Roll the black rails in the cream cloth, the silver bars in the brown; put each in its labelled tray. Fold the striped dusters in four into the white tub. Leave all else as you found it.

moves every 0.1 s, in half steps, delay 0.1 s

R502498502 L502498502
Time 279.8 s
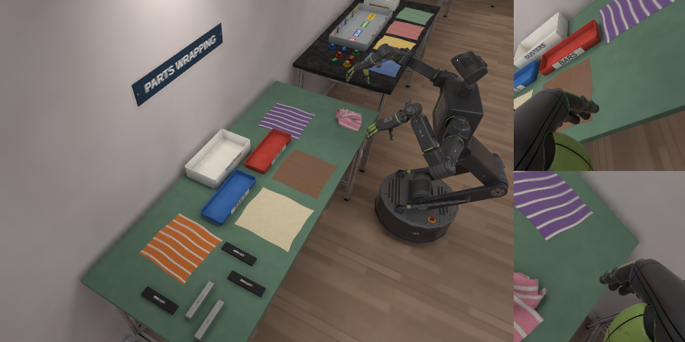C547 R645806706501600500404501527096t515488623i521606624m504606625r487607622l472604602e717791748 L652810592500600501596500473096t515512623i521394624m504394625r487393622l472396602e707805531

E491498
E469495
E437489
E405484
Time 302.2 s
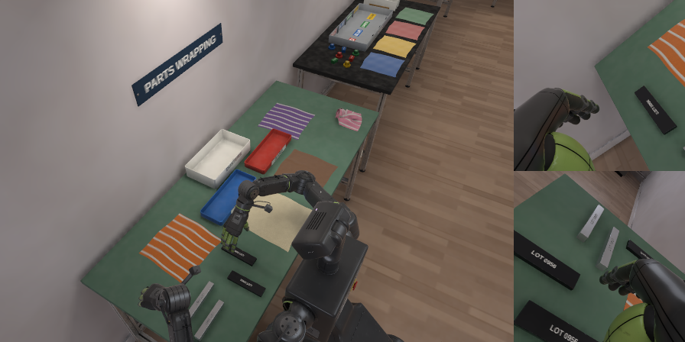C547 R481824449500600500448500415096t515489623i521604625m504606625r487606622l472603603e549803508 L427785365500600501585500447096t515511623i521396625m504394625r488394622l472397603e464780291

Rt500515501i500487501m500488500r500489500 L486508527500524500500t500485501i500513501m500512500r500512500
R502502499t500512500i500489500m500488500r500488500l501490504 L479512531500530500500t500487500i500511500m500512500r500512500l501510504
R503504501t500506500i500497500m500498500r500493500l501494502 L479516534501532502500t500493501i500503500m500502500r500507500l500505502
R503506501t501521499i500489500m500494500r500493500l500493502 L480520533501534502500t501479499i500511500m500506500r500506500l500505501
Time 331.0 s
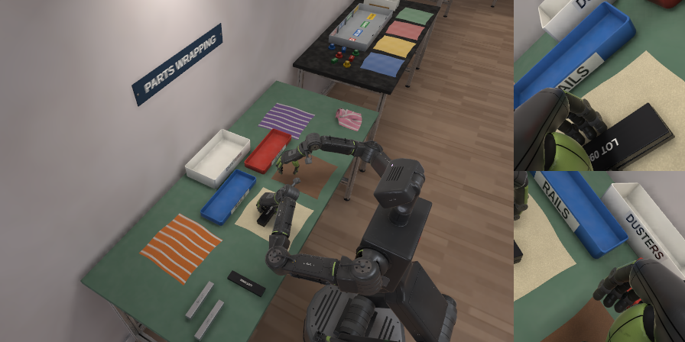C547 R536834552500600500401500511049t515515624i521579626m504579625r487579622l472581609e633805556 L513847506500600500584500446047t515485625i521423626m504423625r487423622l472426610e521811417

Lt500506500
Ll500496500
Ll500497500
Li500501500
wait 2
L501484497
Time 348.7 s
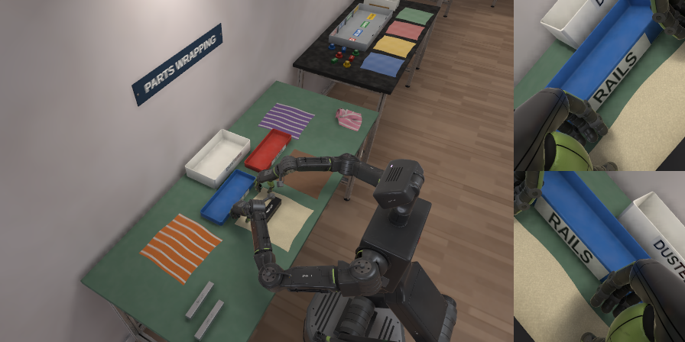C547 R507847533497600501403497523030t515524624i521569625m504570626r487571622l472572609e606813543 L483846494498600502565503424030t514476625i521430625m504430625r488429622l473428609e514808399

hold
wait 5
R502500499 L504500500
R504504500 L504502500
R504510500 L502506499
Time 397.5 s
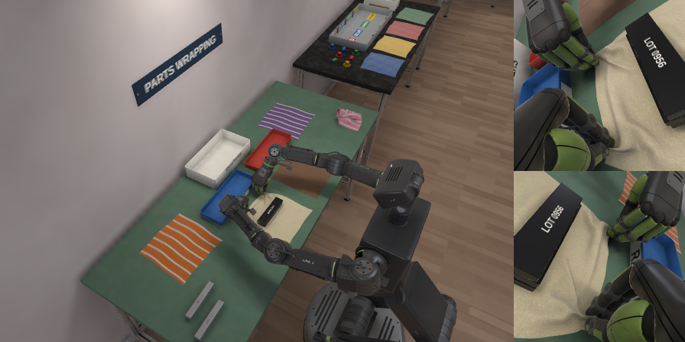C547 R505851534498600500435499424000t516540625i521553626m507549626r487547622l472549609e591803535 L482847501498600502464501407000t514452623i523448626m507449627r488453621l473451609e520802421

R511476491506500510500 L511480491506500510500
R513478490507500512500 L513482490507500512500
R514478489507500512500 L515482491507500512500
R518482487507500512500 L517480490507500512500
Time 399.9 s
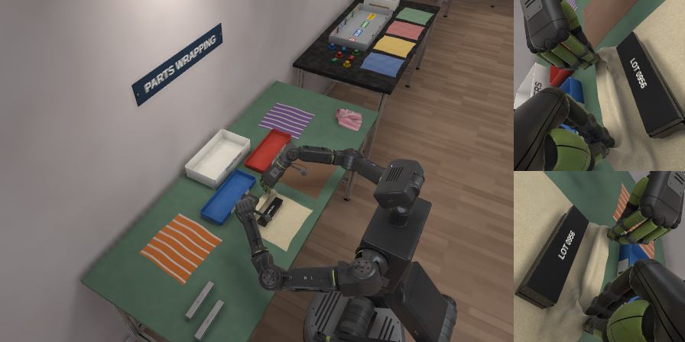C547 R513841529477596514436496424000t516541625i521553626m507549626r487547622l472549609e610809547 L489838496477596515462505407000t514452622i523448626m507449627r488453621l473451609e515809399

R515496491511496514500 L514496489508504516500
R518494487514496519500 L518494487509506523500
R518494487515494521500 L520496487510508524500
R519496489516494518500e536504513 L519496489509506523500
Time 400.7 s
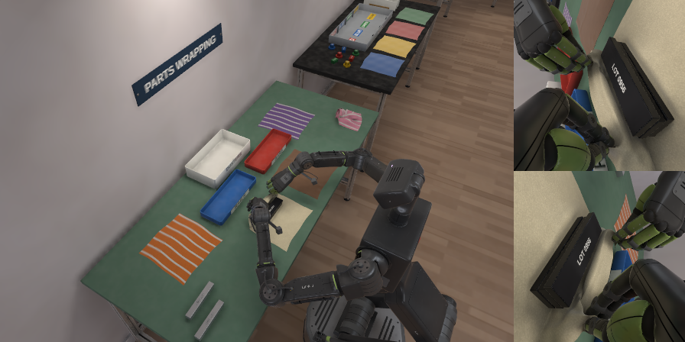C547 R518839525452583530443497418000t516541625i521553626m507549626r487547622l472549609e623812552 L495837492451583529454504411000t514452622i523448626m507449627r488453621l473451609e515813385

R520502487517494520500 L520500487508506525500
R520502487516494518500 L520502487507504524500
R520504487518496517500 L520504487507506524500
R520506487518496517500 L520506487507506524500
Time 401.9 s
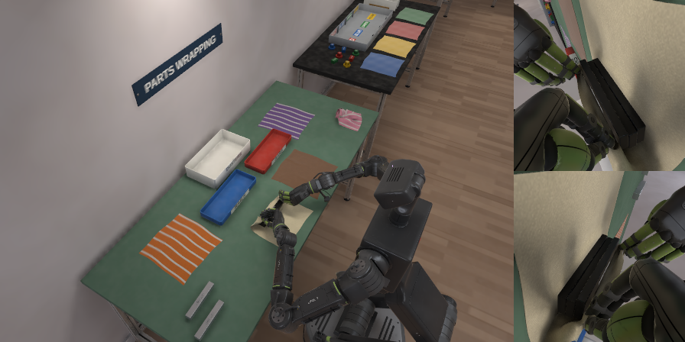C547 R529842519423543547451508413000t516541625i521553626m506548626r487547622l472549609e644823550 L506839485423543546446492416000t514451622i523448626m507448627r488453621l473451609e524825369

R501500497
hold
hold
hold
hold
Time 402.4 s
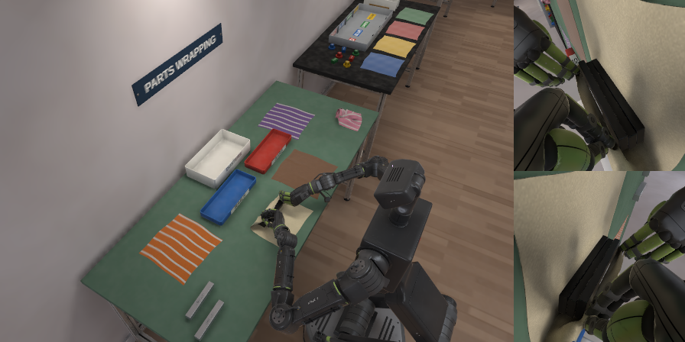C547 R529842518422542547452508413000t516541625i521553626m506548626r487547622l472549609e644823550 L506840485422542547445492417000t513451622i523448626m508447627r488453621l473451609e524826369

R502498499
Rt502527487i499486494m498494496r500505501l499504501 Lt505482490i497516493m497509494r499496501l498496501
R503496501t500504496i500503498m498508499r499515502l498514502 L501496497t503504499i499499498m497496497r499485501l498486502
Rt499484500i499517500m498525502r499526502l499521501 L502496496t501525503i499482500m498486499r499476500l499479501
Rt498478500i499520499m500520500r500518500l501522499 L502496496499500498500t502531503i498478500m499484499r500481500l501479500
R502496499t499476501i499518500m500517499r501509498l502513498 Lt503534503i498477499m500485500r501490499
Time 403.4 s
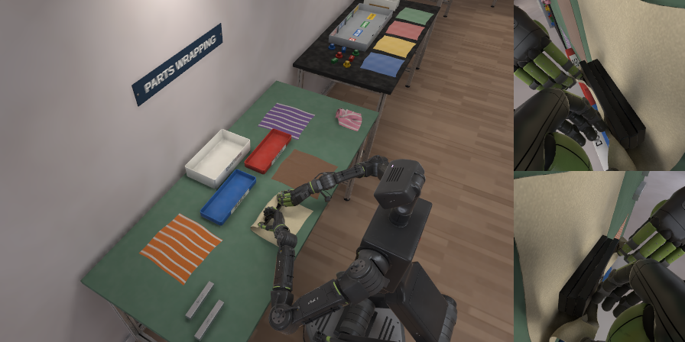C547 R530841519423543547451508413039t515519624i521574625m504573625r487572622l472575609e644823550 L506839485423543547445492417041t516482624i521425625m504427625r488427622l472425609e524825369

Li500501500
Lt500499500
hold
R505496497499500498500 L505494497499500498500
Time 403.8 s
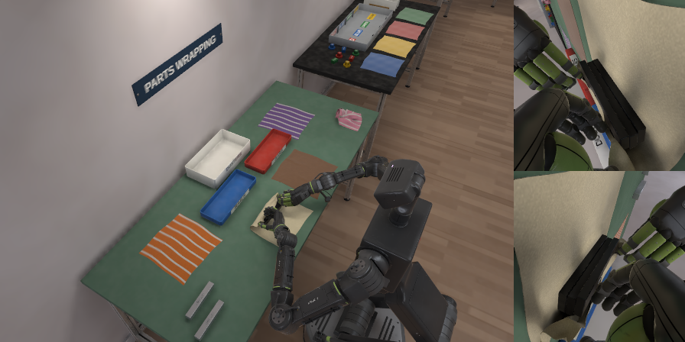C547 R530841519423543548451508413038t515520624i521573626m504573625r487574622l472576609e644823550 L506839485423543547445492417038t515480625i521427625m504427625r488426622l472425609e524825369

R514490492497500495500 L513490490496500493500
R525486487493498488500 L520488483493500488500
R533486485490498483500 L526488477491500485500
R533490485487500480500 L528488476487500480500
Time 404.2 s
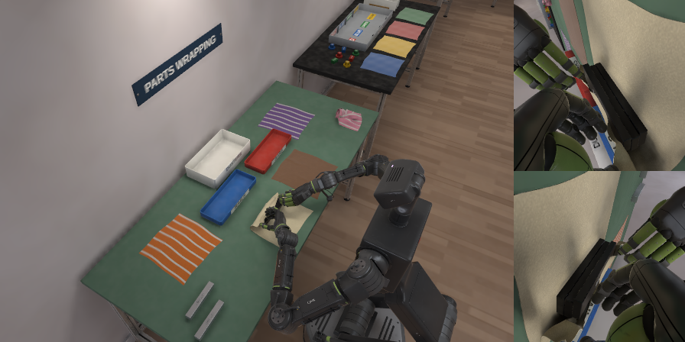C547 R532840517425548546452508413038t515520624i521573626m504573625r487574622l472576609e644821552 L509838483425548546445492417037t515479625i521427625m504427625r488426622l472425609e523823368

R530492484483502475500 L526490477484498474500
R528494488482502474500 L522494479483498473500
R526494489483500473500 L522496479485498472500
R526496489482500471500 L522494479485498472500
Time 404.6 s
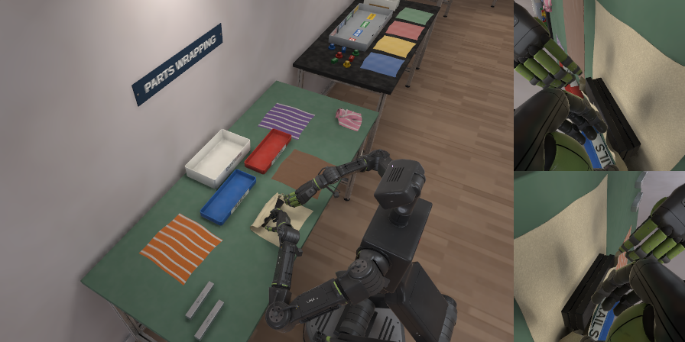C547 R539839514435565540452506412038t515520624i521573626m504573625r487574622l472576609e644815554 L515837478435565539444493417037t515479625i521427625m504427625r488426622l472425609e520818368

R526496489481502472500 L522494482484498470500
R524496490482502474500 L518496484484498470500
R521496492482502474500 L517498485485498472500
R515498493484502477500 L515498486485498476500
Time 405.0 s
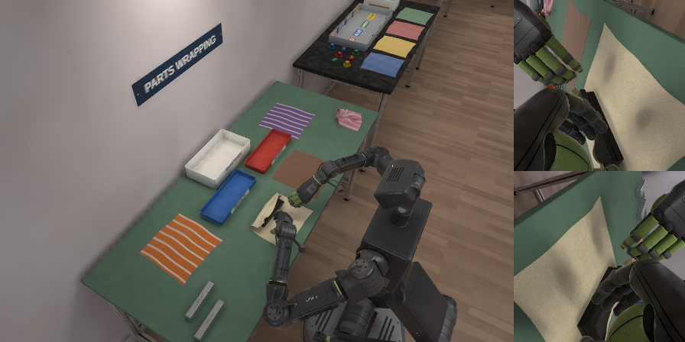C547 R546840511451582530453504412038t515520624i521573626m504573625r487574622l472576609e642811556 L520837474451582529444496417037t515479625i521427625m504427625r488426622l472425609e518814369

R510498494490500483500 L510498489489500481500
R507498496494500490500 L506498494494500490500
R503496498497500495500
hold
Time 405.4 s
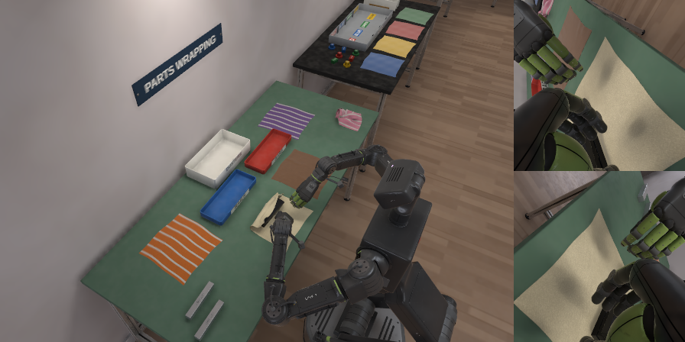C547 R548840510463590522453502412038t515520624i521573626m504573625r487574622l472576609e640810556 L522838471463590522444497417037t515479625i521427625m504427625r488426622l472425609e517812370

R502498499 L502498499500500500500
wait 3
R502500499 L499500498
hold
hold
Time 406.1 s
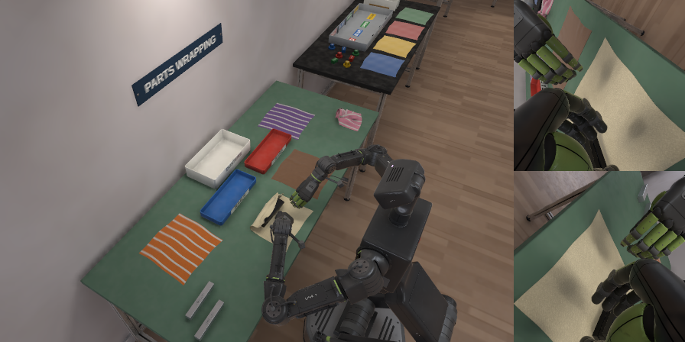C547 R549840510464591522453502412038t515520624i521573626m504573625r487574622l472576609e640810556 L522838471463590522444497417037t515479625i521427625m504427625r488426622l472425609e517812370

hold
R507500496497502495500 L507502493496498493500
R512504493493502488500 L514504489493498485500
R516508488489502481500 L517508485490498480500
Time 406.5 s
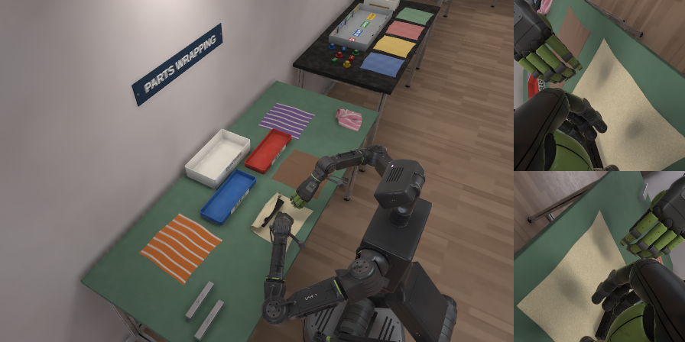C547 R550841510468593520452502412038t515520624i521573626m504573625r487574622l472576609e639810556 L524839470468593519445498417037t515479625i521427625m504427625r488426622l472425609e517812370

R521512485485504476500 L520512483487498475500
R523514484483504473500 L524514481486498473500
R523516484482504474500 L524516481484496474500
R521518485484504477500 L522520482484496474500
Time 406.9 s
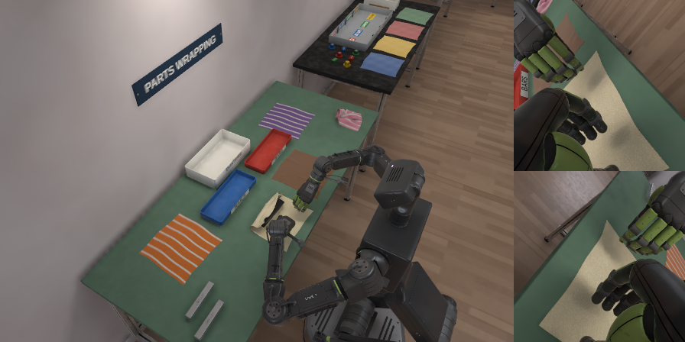C547 R554844506484598510450501413038t515520624i521573626m504573625r487574622l472576609e637810555 L528842466484598510446500416037t515479625i521427625m504427625r488426622l472425609e517813370

R521522485487504480500 L523522484488496477500
R516518488491502485500 L519518486492498484500
R511512491494502490500 L513512490495498489500
R507506496497502495500 L506506494497498495500
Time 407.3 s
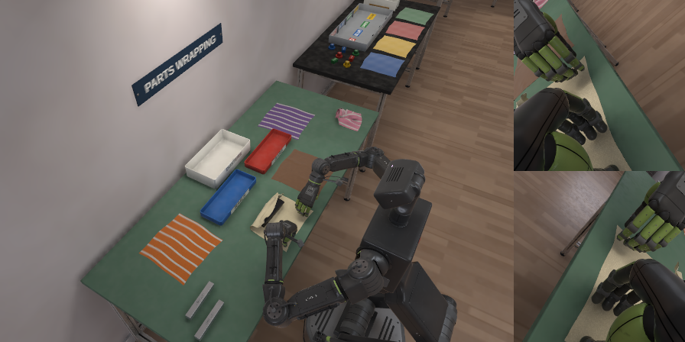C547 R559848503498600501448500415038t515520624i521573626m504573625r487574622l472576609e637812555 L533846463499600502448501415037t515479625i521427625m504427625r488426622l472425609e518815370

R503500498 L503500498499500498500
hold
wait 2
R501500497 L500500500
R501504497 L497504499
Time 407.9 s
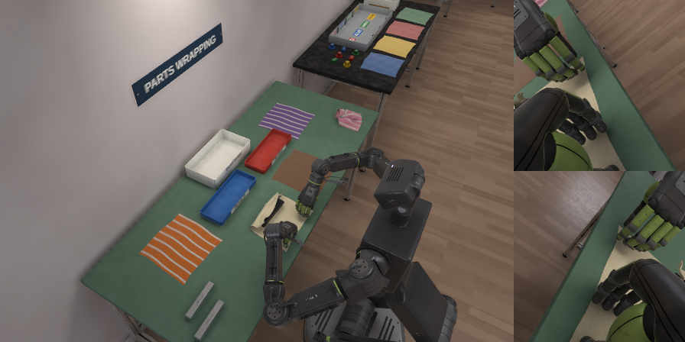C547 R559849503500600500447500415038t515520624i521573626m504573625r487574622l472576609e637813554 L533847463501600501448501415037t515479625i521427625m504427625r488426622l472425609e518815370

R500506496 L497506499
R500508496502498499500 L497508499
R500506496 L498506501
R499504498 L500504500
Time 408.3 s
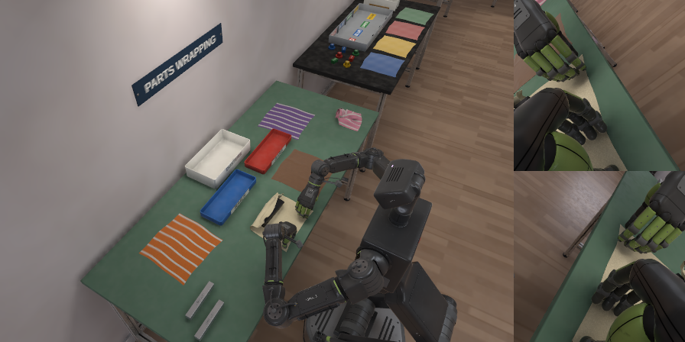C547 R559851502500600501448500415038t515520624i521573626m504573625r487574622l472576609e636813554 L533849463501600501448501415037t515479625i521427625m504427625r488426622l472425609e519816370

hold
hold
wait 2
L500498500
R501496497
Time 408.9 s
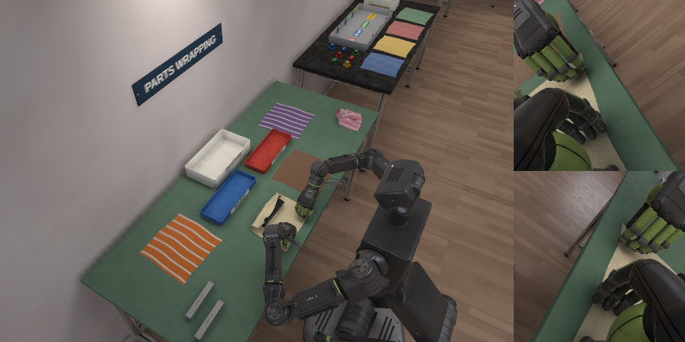C547 R559851502500600501448501414038t515520624i521573626m504573625r487574622l472576609e636814554 L532849463501600501448501415037t515479625i521427625m504427625r488426622l472425609e519816370

hold
hold
hold
R502500499 L502500499
R502504499 L502504499
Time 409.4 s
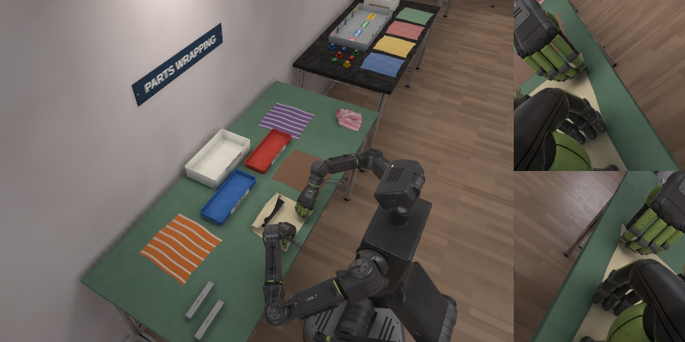C547 R559851502500600501448501414038t515520624i521573626m504573625r487574622l472576609e636814554 L532849463501600501448501415037t515479625i521427625m504427625r488426622l472425609e519816370

R502506499 L502506499
R502508499 L502508499
L502508499
R503508501 L501510497
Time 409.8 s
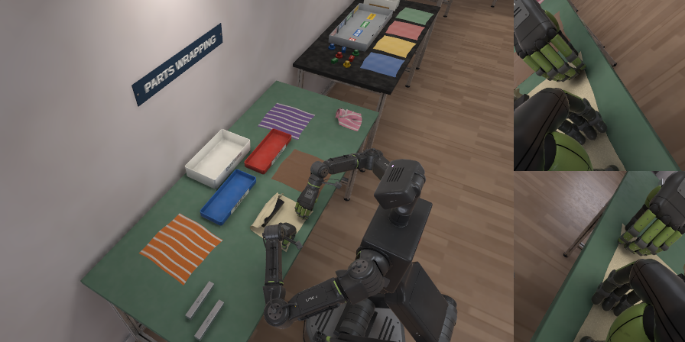C547 R559852502499600500448500414037t515520624i521573625m504573625r487574622l472576609e636814554 L532850463501600501448501415037t515479625i521427625m504427625r488426622l472425609e519817370

hold
hold
L500508500500500500500
Lt501500500
hold
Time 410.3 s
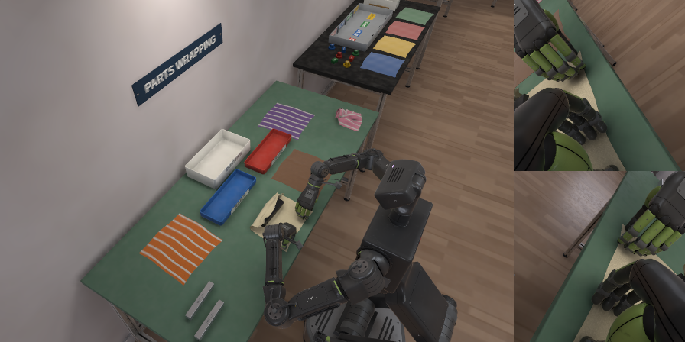C547 R559852502499600500448500415037t515520624i521573625m504573625r487574622l472576609e636814554 L532850463500600501448501415037t515480624i521427625m504427625r488426622l472425609e519817370

Rt501501501
L501508497
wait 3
Li499500501
Rt501500500 Lm499500501
hold
L499508498498500501500
Lm500499500
R503510501
Lm501499500
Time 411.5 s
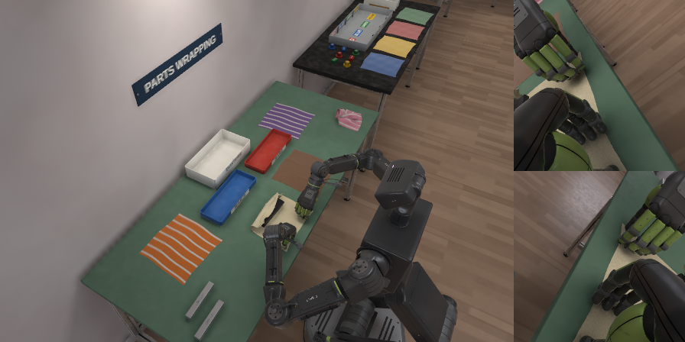C547 R559852502500600501448500414037t515521625i521573625m504573625r487574622l472576609e636814554 L532850463500600501448501415037t515479624i521427626m504427625r488426622l472425609e519817370

hold
hold
Rt501499499 L499508498500500500500i500499499
hold
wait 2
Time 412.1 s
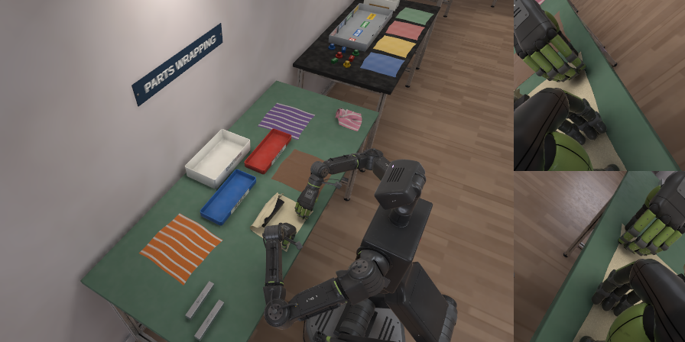C547 R559852502499600500448500414038t515520624i521573625m504573625r487574622l472576609e636814554 L532850463500600502448502415037t516479624i521427625m504427625r488426622l472425609e519817370

Rt500501500r500496500l500496500
Rt500507500i500497500m500499500r500495500l500495500 Lt500501501
Rt501514498i500493499m500497499r500495500
Rt501516497i500491498m500496499 Lm499500500
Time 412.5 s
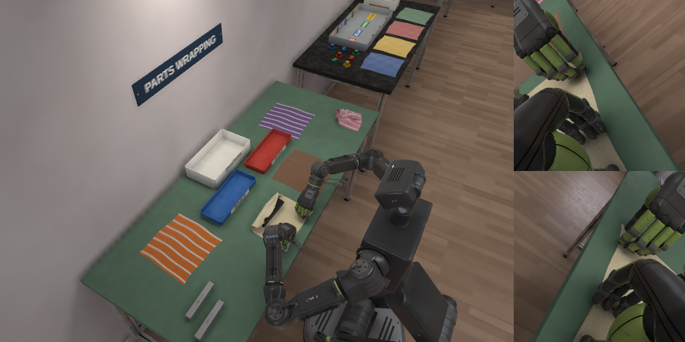C547 R559852502499600500448500414034t515523624i521572625m504573625r487570622l472572609e636814554 L532850463500600501448501415037t516479624i521427625m504427625r488426622l472425609e519817370

Rt501510498i500493499m500496500r500497500l501497500
Rt500501500r500497500l501496500 Lt499502500
R504508502499500498500t499496502i500498501r500496500l500496500
Rt499494502l500497500
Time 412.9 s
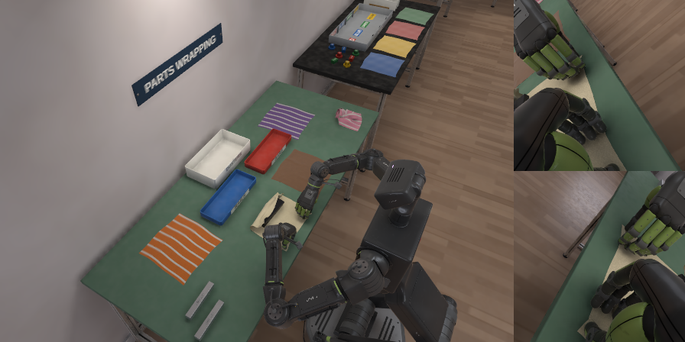C547 R558852502499600500448499414018t516534622i521567624m504569624r487566622l473568609e636814554 L532850463500600501448501415037t516478625i521427625m503427625r488426622l472425609e519817370

Rm500499500r500498500l500498500 Lm501500500
R504508502503500498500m500498500r500498500l500498500
Rt500497501l500498500
Rt500497501 Lt499502500
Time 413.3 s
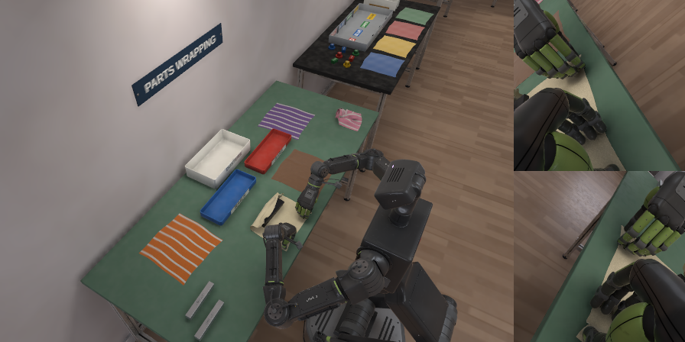C547 R559852502499600499448499415022t515530623i521567625m504568625r487563622l472565609e636814554 L532850463500600501448501415037t515479624i521427625m504427625r488426622l472425609e519817370

Rr500499500
hold
Rt500499500i500498500 Lt499499500i500502500m500503500r500504500l500503500
R503510501t501509498i500493499m500497500l500499500 L500510500498500501500t499497500i500504500m500504500r500506500l500505500
R502512499t502520493i500487496m500494498 L501510502t500496500m500504500
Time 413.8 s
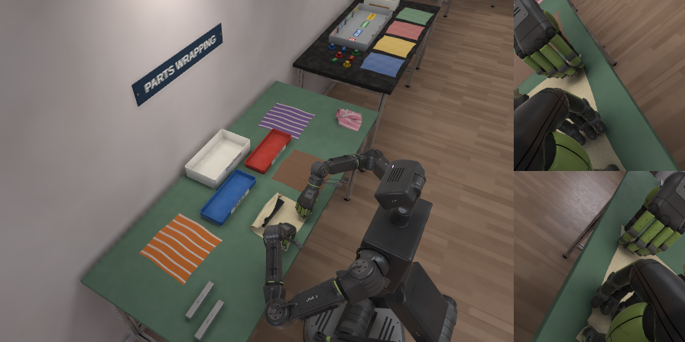C547 R559852502499600500448499415022t515530624i521567625m504567625r487562622l472564609e636814554 L532850463500600501448501415036t515479624i521427625m504428625r488428622l472426609e519817370

R502512499500500500500t503530487i499481494m500491497r500499500 L501510502i500503500m500504500r500506500l500505500
Ri499482494m500492497r500498500l500499500 L503512501499500498500i500504500m500504500r500506500l500505500
R501510502t501513494m500494499r500497500l500498500 L503512501t500495500m500505500r500506500l500505500
Ri500488496r500497500l500497500 L503512501t500499500i500504500m500499500r500506500l500505500
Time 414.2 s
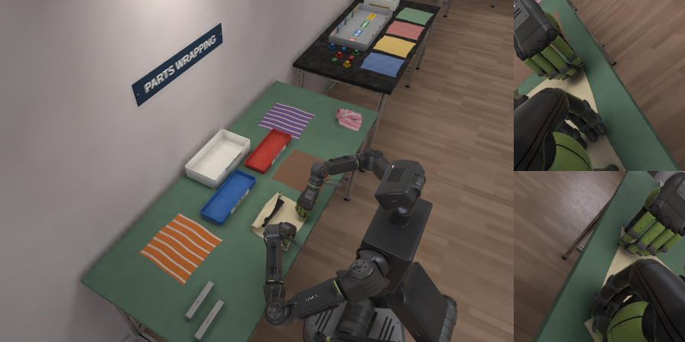C547 R558852501499600499448498414000t516552616i520558623m504558622r487561622l472563609e636815554 L533850464500600501448500415033t515479624i521430625m504431625r488436622l472432609e519817371

R500510500t502509496i500487496m500497500r500497500l500497500 L501510502i500504500r500506500l500505500
R500512500501500497500t502511495i499486495m500496499r500497500l500497500 L502512503i500504500r500506500l500505500
R502512499r500497500l500497500 Li500504500r500506500l500505500
R502512499t503512494i499486495m500496499 L503512501i500504500r500506500l500505500
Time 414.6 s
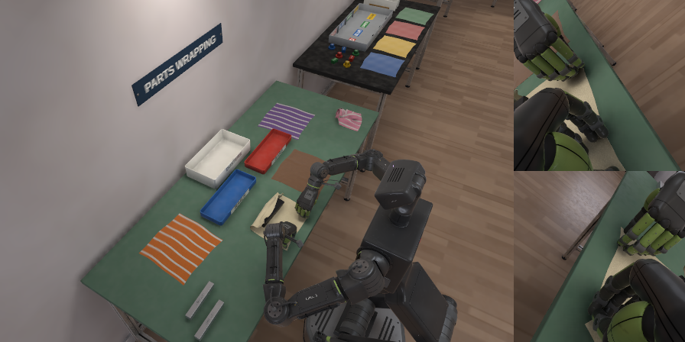C547 R558852501499600499448498414000t515551617i521556623m504556623r487557622l472559609e635815553 L533850465500600500448500415034t515481625i521434625m504430625r488443622l472439609e519817372

Rt503513494r500498500l500498500 L503512501i500505500r500506500l500505500
R499512498m501495499 L503512501i500505500r500506499l500506500
Rt503514493i499485495m501495498r500498500l500498500 L503512501502500499500i500505500r500506499l500506500
Lt500498500i500505500l500506500
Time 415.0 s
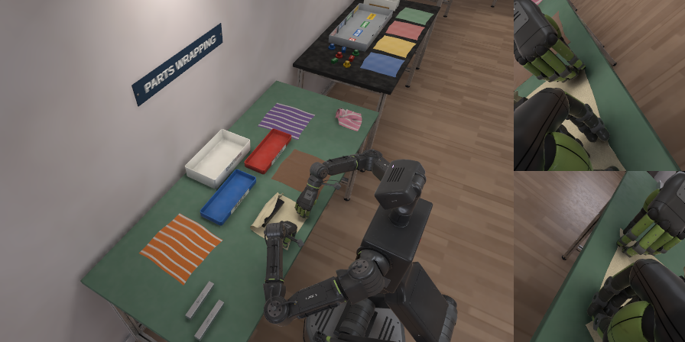C547 R558852500499600499448498414000t515551618i522555623m504555623r487555622l472557609e635815553 L534850465500600501448501415032t515481625i521438625m504430625r487450622l472445609e519817372

Rt503515492m500494497r500498500l500498500 Li500506500r500502500l500505500
R504512500t503516492i498485494m500494498 L498512497i500507500
Li500508499
Rr500499500l501499500 Li500509499
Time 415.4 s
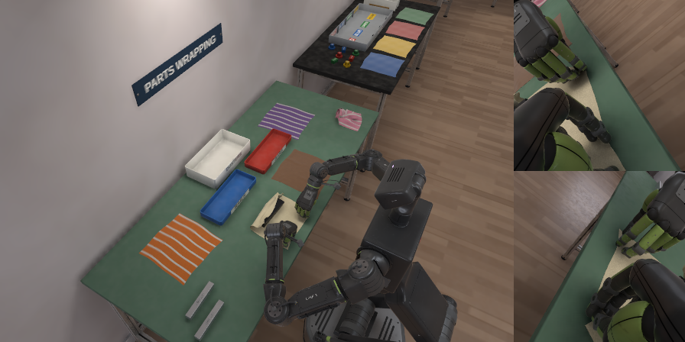C547 R557852500499600499448498415000t515551618i523554624m504554623r487553622l472555609e635815553 L534850466501600502448502415029t515480625i521441627m504430625r487453621l472451610e519817372

Rt504517491i496485493m501493497r500498500l501498500 L499512494i500510498
Li500509498
Rt504517491 Lt501484497i499511496m500503499r500491500l500491500
Ri501482493 Lt503471492i499515493m500507498
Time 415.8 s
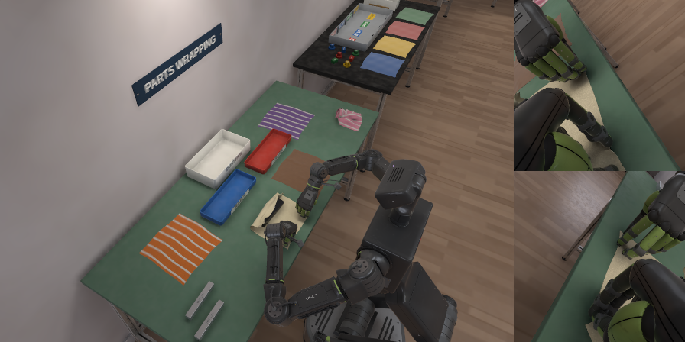C547 R558852500499600498448498414000t515551619i518556624m504554624r487551622l473553609e635815553 L534850466501600502448502415026t514479624i521446626m504430625r487453621l472451609e519818372

Lt505461485i498520490m500510497r500493500l500493500
Lt503472488i498518492m500509498r500499500l500499500
Ri494492496m500494498r500499500l500499500 Lt503481492r500502500l500502500
Lt505483493i497517492m500504500r500503500l500503500
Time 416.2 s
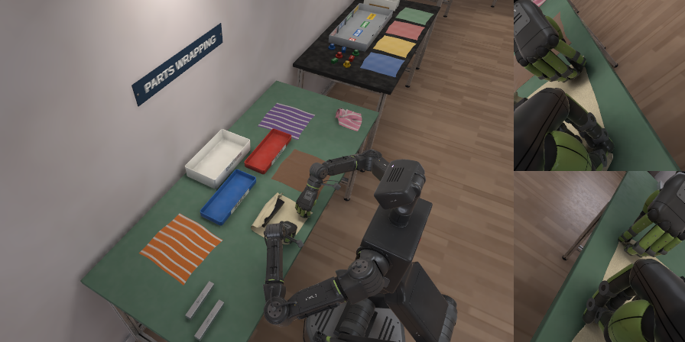C547 R557853500499600499448498414000t516558616i524545621m505551622r487551622l473553609e635815553 L534851465501600502448502415000t513455619i521453624m504440622r487445621l472443609e519818372

Ri496493497m500496499r500499500 Lt506481492i497518491m500504500r500504500l500504500
Ri498491496 Lt506480491r500504500l500504500
Lm500505499r500505500l500505500
Rl500499500 Lt507484492m500506498
